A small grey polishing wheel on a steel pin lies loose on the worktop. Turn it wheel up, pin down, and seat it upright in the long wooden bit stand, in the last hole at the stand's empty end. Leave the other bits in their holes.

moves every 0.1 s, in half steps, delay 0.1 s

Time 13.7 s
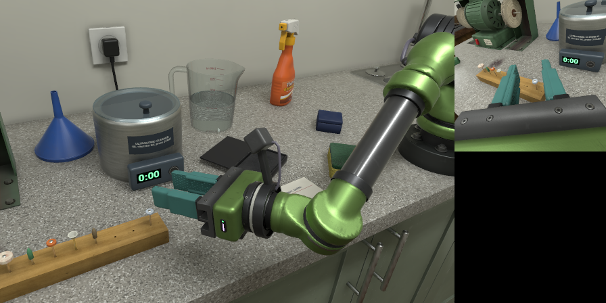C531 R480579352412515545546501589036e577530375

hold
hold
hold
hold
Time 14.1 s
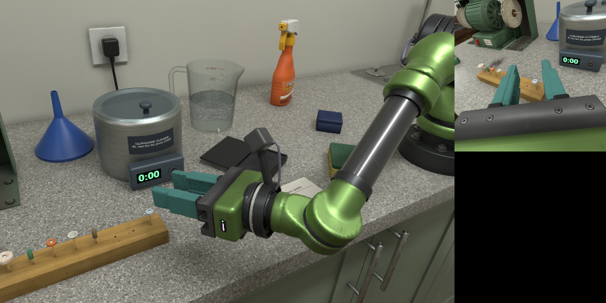C531 R480579352412515545546501589036e577530375

done
